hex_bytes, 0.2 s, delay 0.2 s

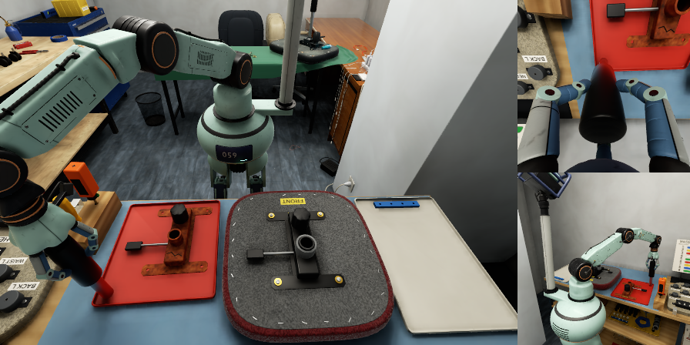R -386 486 256, 0 100 -1, 88 0 -47, 41, tips 0 -29 146, 24 14 146, -25 15 146. Base. Camera 679, 1 68 73, 100 -1 0

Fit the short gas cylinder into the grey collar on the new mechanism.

80A81F5D8800800800D11800800800800800800800800800800800800
